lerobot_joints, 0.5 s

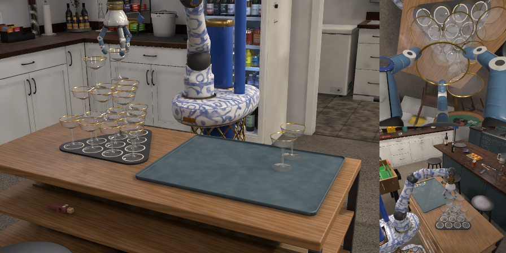R joints -30 31 -71 72 29 96 -29, 507 -109 365, 0 -1 -100, 99 -10 0, 76, tips 0 -47 147, 39 22 146, -41 22 146. Torso joints 589. Base. Camera 1931 956 633, -84 -45 -31, -47 88 -2
{"j1.pos": -29.7, "j2.pos": 30.8, "j3.pos": -70.7, "j4.pos": 72.2, "j5.pos": 28.5, "j6.pos": 95.5, "j7.pos": -28.9, "grip.pos": 54, "thumb_x.pos": 0.0, "thumb_y.pos": -46.7, "thumb_z.pos": 146.6, "index_x.pos": 39.4, "index_y.pos": 21.9, "index_z.pos": 146.2, "middle_x.pos": -40.5, "middle_y.pos": 22.4, "middle_z.pos": 146.3, "t1.pos": 588.8, "forward.pos": 0.0, "left.pos": 0.0, "turn_left.pos": 0.0}

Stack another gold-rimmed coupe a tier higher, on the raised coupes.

{"j1.pos": -30.8, "j2.pos": 30.7, "j3.pos": -70.6, "j4.pos": 74.5, "j5.pos": 28.3, "j6.pos": 93.5, "j7.pos": -28.9, "grip.pos": 43, "thumb_x.pos": 0.0, "thumb_y.pos": -37.5, "thumb_z.pos": 145.6, "index_x.pos": 28.2, "index_y.pos": 16.2, "index_z.pos": 144.4, "middle_x.pos": -27.8, "middle_y.pos": 13.7, "middle_z.pos": 143.5, "t1.pos": 588.8, "forward.pos": 0.0, "left.pos": -0.1, "turn_left.pos": 0.0}
